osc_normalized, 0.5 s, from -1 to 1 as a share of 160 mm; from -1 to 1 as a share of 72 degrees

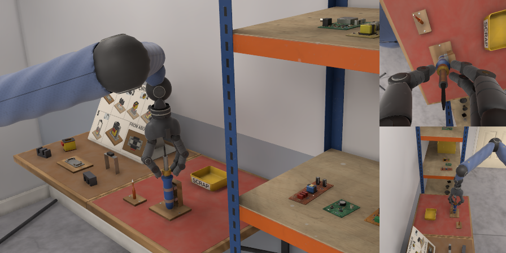R 696 -278 145, 0 1 -100, 99 -11 0, 32, tips 0 -28 177, 15 27 178, -15 26 178. Base. Camera 91 -1566 800, 45 83 -34, 86 -50 -7

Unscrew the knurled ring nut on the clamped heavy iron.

[0.000, -0.001, 0.009, 0.000, -0.003, 0.044, 0.83, 0.000, 0.066, -0.017, 0.000, -0.053, -0.013, 0.000, -0.047, -0.012, 0.000, 0.000, 0.000]
